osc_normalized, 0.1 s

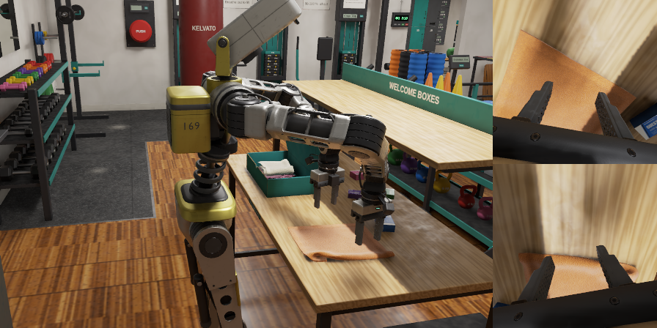R 425 -233 106, 0 0 -100, -97 -24 0, 60. L 404 36 104, 0 0 -100, 97 24 0, 61. Base. Camera -219 -1322 750, 23 92 -33, 97 -24 2

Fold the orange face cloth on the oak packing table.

[0.010, 0.029, -0.014, -0.001, 0.001, 0.100, -0.09, -0.040, -0.037, -0.001, 0.000, 0.000, 0.101, -0.11, 0.000, 0.000, 0.000]
